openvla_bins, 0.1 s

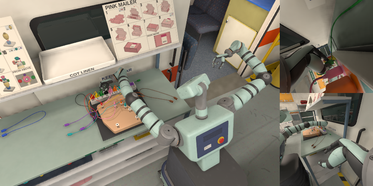R 555 -189 1323, -27 96 3, -93 -27 25, 16, tips 13 19 104, 13 59 105, 5 37 62. L -281 -9 1354, -30 93 -20, 95 28 -12, 0, tips 11 -32 102, 13 -50 106, 6 -38 53. Base. Camera 1096, -2 -65 -76

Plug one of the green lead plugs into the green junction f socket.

128 128 128 128 128 128 52 128 128 128 128 128 128 128 128 128 128 128 128 128 128 128 0 128 127 126 128 128 126 128 128 128 128 128 128
